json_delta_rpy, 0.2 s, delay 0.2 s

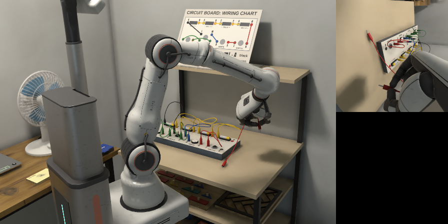R 637 -45 924, 70 5 -71, -37 88 -31, 0, tips 25 52 155, 26 77 157, 9 64 89, -14 61 80, -31 59 73. Camera -537 -967 1519, 56 75 -34, 79 -61 -5

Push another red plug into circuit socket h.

{"arm": {"position": {"x": 4.8, "y": 41.9, "z": -23.5}, "rotation": {"roll": 4.4, "pitch": 1.2, "yaw": -0.8}}}
